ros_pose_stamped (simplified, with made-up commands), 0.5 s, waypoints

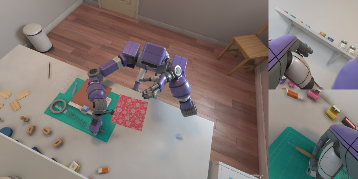R 716 -193 11, -1 0 -100, 100 -6 -1, 0, tips 18 36 106, 19 55 107, 6 44 65, -10 42 58. L 486 5 354, 47 -86 -18, -83 -37 -42, 96, tips 15 12 123, 21 -106 124, 4 -106 125, -13 -107 122. Camera 837 41 944, -47 -11 -88, -33 94 7
right_pose: {position: {x: 0.7156, y: -0.1932, z: 0.0107}, orientation: {x: -0.729, y: -0.685, z: 0.003, w: 0.001}}
right_gripper: {position: 0.0000}
right_thumb: {thumb_x: 0.0178, thumb_y: 0.0357, thumb_z: 0.1061}
right_index: {index_x: 0.0189, index_y: 0.0554, index_z: 0.1073}
right_middle: {middle_x: 0.0060, middle_y: 0.0444, middle_z: 0.0655}
right_ring: {ring_x: -0.0100, ring_y: 0.0417, ring_z: 0.0576}
left_pose: {position: {x: 0.4863, y: 0.0047, z: 0.3541}, orientation: {x: 0.560, y: -0.526, z: 0.609, w: 0.197}}
left_gripper: {position: 0.0960}
left_thumb: {thumb_x: 0.0150, thumb_y: 0.0120, thumb_z: 0.1231}
left_index: {index_x: 0.0211, index_y: -0.1056, index_z: 0.1242}
left_middle: {middle_x: 0.0040, middle_y: -0.1062, middle_z: 0.1253}
left_ring: {ring_x: -0.0126, ring_y: -0.1069, ring_z: 0.1215}

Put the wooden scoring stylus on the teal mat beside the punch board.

right_pose: {position: {x: 0.7151, y: -0.1928, z: -0.0038}, orientation: {x: -0.729, y: -0.685, z: 0.004, w: 0.003}}
right_gripper: {position: 0.0006}
right_thumb: {thumb_x: 0.0183, thumb_y: 0.0387, thumb_z: 0.1049}
right_index: {index_x: 0.0197, index_y: 0.0526, index_z: 0.1061}
right_middle: {middle_x: 0.0060, middle_y: 0.0444, middle_z: 0.0654}
right_ring: {ring_x: -0.0100, ring_y: 0.0414, ring_z: 0.0583}
left_pose: {position: {x: 0.4865, y: 0.0049, z: 0.3540}, orientation: {x: 0.560, y: -0.526, z: 0.609, w: 0.197}}
